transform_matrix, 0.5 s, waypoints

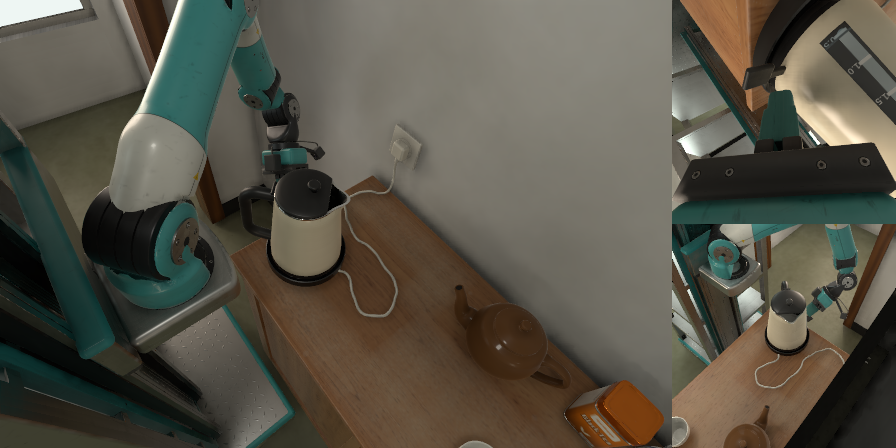R 518 14 81, -36 -62 -70, 36 -78 51, 0. Camera 237 -445 737, 40 41 -82, 78 -62 7
matrix: 0.860 0.361 -0.361 0.518 0.067 -0.781 -0.621 0.014 -0.507 0.510 -0.695 0.081; gripper: 0.000

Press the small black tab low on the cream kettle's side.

matrix: 0.859 0.362 -0.361 0.515 0.067 -0.780 -0.622 0.014 -0.507 0.510 -0.695 0.058; gripper: 0.001
